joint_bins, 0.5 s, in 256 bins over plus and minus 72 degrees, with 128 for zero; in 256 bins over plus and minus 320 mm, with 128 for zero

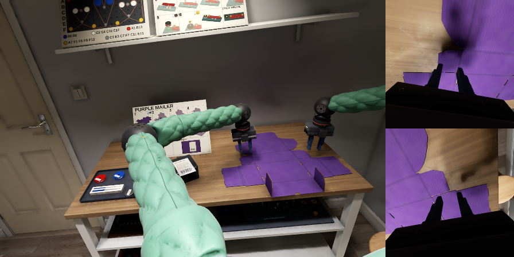R joints 107 34 -124 85 111 -64 42, 895 -205 60, -1 10 -100, 0 -100 -10, 35. L joints 91 32 -99 84 95 -77 51, 896 118 61, -1 -10 -99, 0 -99 10, 35. Torso joints 637. Base. Camera -25 245 675, 88 12 -45, 8 -99 -11

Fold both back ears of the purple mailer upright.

127 127 127 126 128 129 127 81 127 127 127 126 127 129 127 80 128 128 128 128
